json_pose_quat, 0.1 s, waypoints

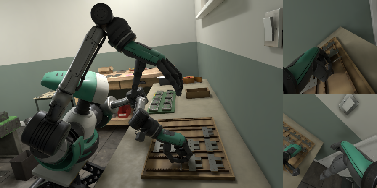R 554 -350 1174, -1 0 -100, 100 0 -1, 96, tips 15 -12 123, 21 106 124, 4 106 125, -13 107 122, -28 104 102. L 602 -207 864, 19 -1 -98, -98 3 -19, 0, tips 18 -39 106, 19 -54 108, 7 -44 74, -10 -40 66, -21 -39 60. Base. Camera 621 -866 1304, -19 95 -25, 98 17 -13
{"right": {"position": [0.554, -0.350, 1.174], "rotation": [0.004, -0.707, -0.707, 0.003], "gripper": 0.096, "thumb": [0.015, -0.012, 0.123], "index": [0.021, 0.106, 0.124], "middle": [0.004, 0.106, 0.125], "ring": [-0.013, 0.107, 0.122], "little": [-0.028, 0.104, 0.102]}, "left": {"position": [0.602, -0.207, 0.864], "rotation": [0.066, -0.694, 0.714, -0.072], "gripper": 0.000, "thumb": [0.018, -0.039, 0.106], "index": [0.019, -0.054, 0.108], "middle": [0.007, -0.044, 0.074], "ring": [-0.010, -0.040, 0.066], "little": [-0.021, -0.039, 0.060]}, "base": [0.000, 0.000, 0.000]}

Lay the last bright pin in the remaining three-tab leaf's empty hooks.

{"right": {"position": [0.553, -0.351, 1.175], "rotation": [0.000, -0.707, -0.707, 0.000]}, "left": {"position": [0.602, -0.207, 0.884], "rotation": [0.061, -0.693, 0.715, -0.073], "thumb": [0.018, -0.041, 0.104], "index": [0.020, -0.049, 0.106], "middle": [0.007, -0.044, 0.072], "ring": [-0.010, -0.040, 0.063], "little": [-0.021, -0.039, 0.058]}}
